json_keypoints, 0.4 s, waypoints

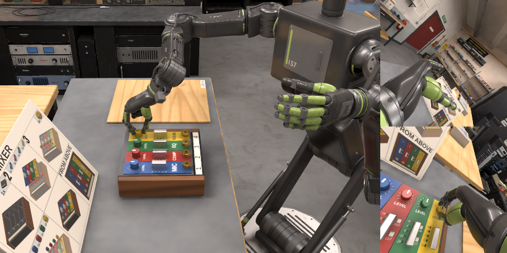R 573 -209 98, 0 0 -100, 78 -63 0, 15, tips 14 32 124, 25 61 125, 7 62 126, -10 43 56, -22 42 51. L 469 255 419, 63 -77 9, -76 -64 -13, 96, tips 15 12 123, 21 -106 124, 4 -106 125, -13 -107 122, -28 -104 102. Base. Camera 1007 710 782, -47 -69 -55, -83 56 2
{"right": {"points": [572.3, -209.2, 217.8, 559.0, -197.6, 97.8, 586.4, -219.8, 97.8], "thumb": [14.0, 31.6, 124.3], "index": [24.5, 61.3, 125.3], "middle": [6.9, 62.4, 125.6], "ring": [-10.0, 43.1, 56.0], "little": [-21.8, 42.1, 51.1]}, "left": {"points": [394.0, 347.3, 408.2, 425.4, 217.9, 411.6, 513.6, 291.6, 426.9], "thumb": [15.0, 12.0, 123.1], "index": [21.1, -105.7, 124.2], "middle": [4.0, -106.2, 125.3], "ring": [-12.6, -106.9, 121.5], "little": [-28.2, -104.4, 102.2]}, "base": [0.0, 0.0, 0.000]}

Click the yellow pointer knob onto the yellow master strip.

{"right": {"points": [572.1, -208.6, 220.6, 554.5, -193.3, 100.6, 590.7, -222.7, 100.6], "thumb": [14.3, 23.9, 124.6], "index": [24.7, 69.1, 125.7], "middle": [7.1, 70.2, 125.8], "ring": [-10.3, 42.5, 56.2], "little": [-21.4, 42.1, 51.2]}, "left": {"points": [393.6, 347.6, 408.0, 425.1, 218.1, 411.4, 513.3, 291.9, 426.9]}, "base": [0.0, -0.1, 0.000]}
